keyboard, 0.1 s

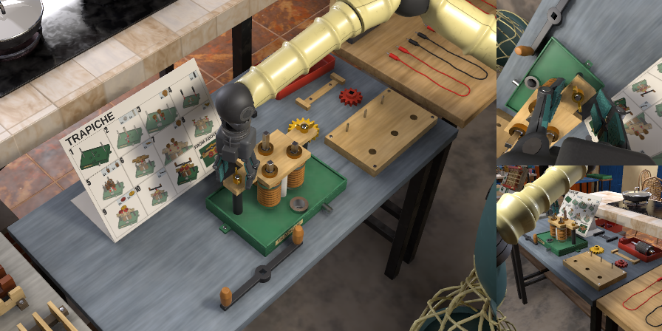R -28 1246 1063, 0 100 0, -94 0 34, 60. Base. Camera 1407, 0 75 66, 100 0 0

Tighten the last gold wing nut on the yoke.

> x1
